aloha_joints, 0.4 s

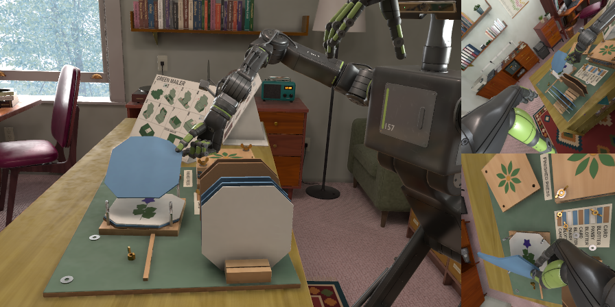R joints 119 37 -129 93 79 -46 -142, 650 -212 180, 91 27 -31, -22 -32 -92, 0, tips 17 40 124, 17 54 125, 7 45 63, -10 43 56, -22 41 51. L joints 114 41 -56 82 96 -105 14, 461 202 460, 0 0 -100, -83 56 0, 96, tips 15 12 123, 21 -106 124, 4 -106 125, -13 -107 122, -28 -104 102. Torso joints 395. Base. Camera 998 764 508, -43 -85 -31, -90 44 2
[1.996, 0.715, -0.978, 1.439, 1.668, -1.832, 0.251, 1.00, 0.015, 0.012, 0.123, 0.021, -0.106, 0.124, 0.004, -0.106, 0.125, -0.013, -0.107, 0.122, -0.028, -0.104, 0.102, 2.071, 0.651, -2.245, 1.631, 1.377, -0.803, -2.480, 0.00, 0.017, 0.040, 0.124, 0.017, 0.054, 0.125, 0.007, 0.045, 0.063, -0.010, 0.043, 0.056, -0.022, 0.041, 0.051, 0.395, 0.000, 0.000, 0.000]

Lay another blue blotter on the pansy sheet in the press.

[1.993, 0.718, -0.978, 1.443, 1.669, -1.830, 0.252, 1.00, 0.015, 0.012, 0.123, 0.021, -0.106, 0.124, 0.004, -0.106, 0.125, -0.013, -0.107, 0.122, -0.028, -0.104, 0.102, 1.936, 0.698, -2.173, 1.610, 1.308, -0.725, -2.506, 0.00, 0.022, 0.062, 0.114, 0.020, 0.031, 0.114, 0.007, 0.045, 0.062, -0.010, 0.043, 0.055, -0.021, 0.041, 0.052, 0.397, 0.000, 0.000, 0.000]
